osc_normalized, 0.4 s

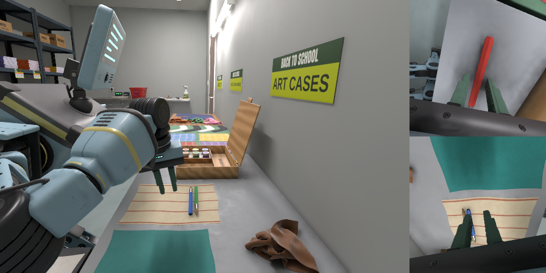R 465 -228 133, 16 18 -97, -98 -10 -18, 22. L 357 337 18, 0 0 -100, 100 10 0, 30. Base. Camera 524 -751 398, 7 97 -23, 100 -6 2

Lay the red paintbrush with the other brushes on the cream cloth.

[0.000, 0.000, 0.000, 0.000, 0.000, 0.000, 0.60, 0.001, -0.001, -0.043, 0.000, 0.000, 0.000, 0.46, 0.000, 0.000, 0.000]
